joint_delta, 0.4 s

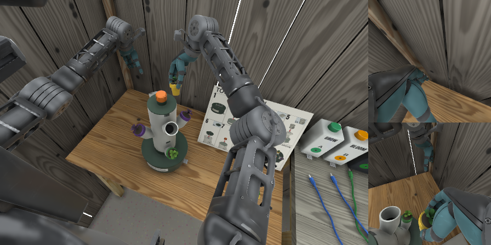R joints 84 21 -65 62 91 -93 15, 603 -76 335, -54 4 -84, 72 54 -43, 40, tips 15 17 124, 23 72 126, 6 73 125, -10 43 55. L joints 74 5 -37 39 26 -88 62, 757 153 258, -11 -33 -94, -73 -62 30, 96, tips 16 17 120, 21 -108 123, 4 -112 123, -12 -112 119. Torso joints 351. Base. Camera 82 -192 779, 60 8 -79, 20 -98 5

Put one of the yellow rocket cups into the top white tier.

R582379459431502417564485t501514498i499493499m500493498r500500500 L499500501500499501500500t500501500i501496497m500499500r500500500 T501 B500500500
